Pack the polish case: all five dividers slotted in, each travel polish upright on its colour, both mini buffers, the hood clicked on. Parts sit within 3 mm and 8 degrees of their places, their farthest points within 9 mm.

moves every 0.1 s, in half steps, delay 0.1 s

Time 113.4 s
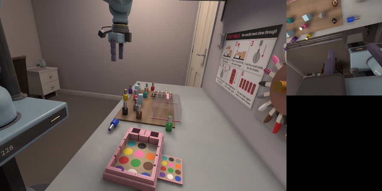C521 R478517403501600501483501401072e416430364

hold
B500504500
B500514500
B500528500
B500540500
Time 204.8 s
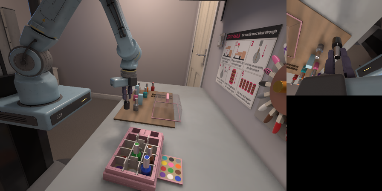C521 R489558393500600500418501442014e445439403

R538474404
R537482403499500498500
R537490401
R537496403
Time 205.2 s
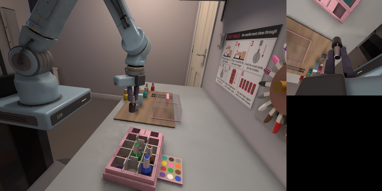C521 R497552372501600500418501442014e447440392

R536500407
R533506416
R525514433
R515522458
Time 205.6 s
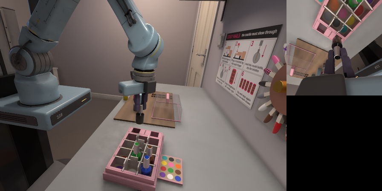C521 R504552352501600500419501442014e452445382

R507524481
R503516495
hold
hold
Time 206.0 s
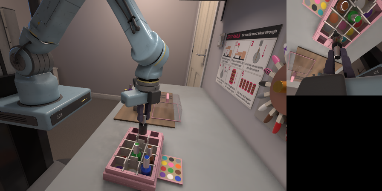C521 R507556346501600500419501442014e456449378

hold
R501506502499500498500
R501516502501500496500
R499534502
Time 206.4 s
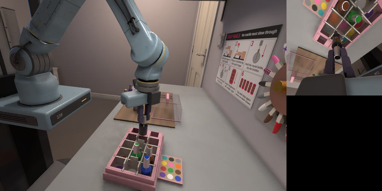C521 R507557346502600500419502442014e456449378

R498546501
R501546502
R502536499
R500526500
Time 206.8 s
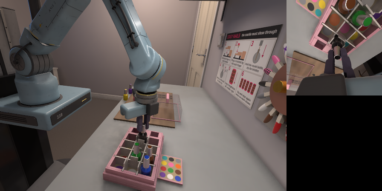C521 R507566347503600500419503442014e460453375

R500518500499500498510
R500510500500500500509
hold
R500500500
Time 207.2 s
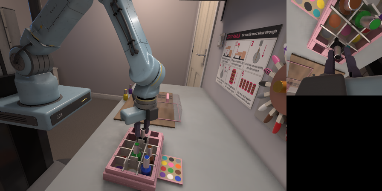C521 R507569346503600500419503442023e462455374

hold
hold
R502488501
R504472505
R502456514
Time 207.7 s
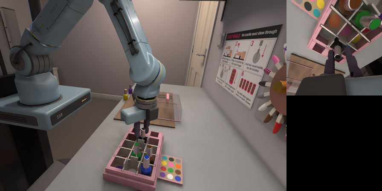C521 R507568347503600500419503442023e461455375

R499448525500500500504
R494456552
R490474577
R487490597
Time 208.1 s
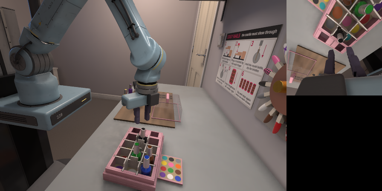C521 R507559353504600500418503442027e456449380

R485498602499500502500
R486500606
R486500606501500502500
R487500603501500502500
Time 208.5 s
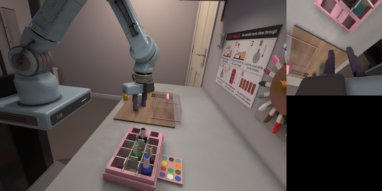C521 R504557375502600500418502442027e453445394

R487500603
R486500606501500502500
R487500603501500502500
R488508591
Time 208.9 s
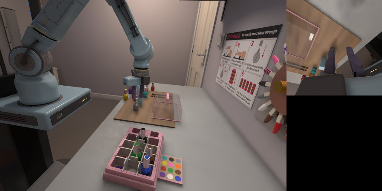C521 R501557398501600500418501442027e450443407

R491516571
R493522543
R498524521
R500514506
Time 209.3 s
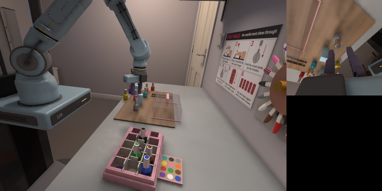C521 R499560414501600500418501442027e449444416

hold
hold
hold
R502510499499500502500
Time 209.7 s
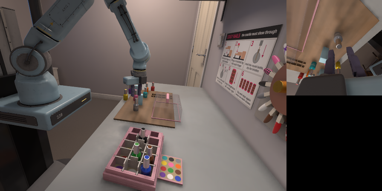C521 R499562415501600500418501442027e450445417

R501520498
R501528498
R497530497
R495528497
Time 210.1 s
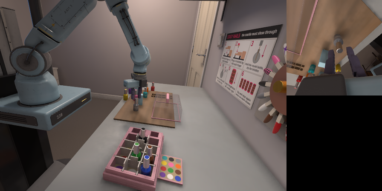C521 R499567414500600500418500442027e453448417

R495522497
hold
R500504500
hold
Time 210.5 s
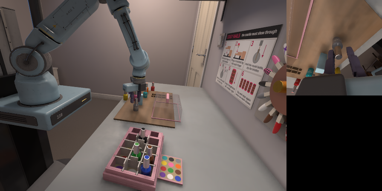C521 R498571414500600500418499442027e456450417

R500500500500500500473
hold
hold
hold
hold
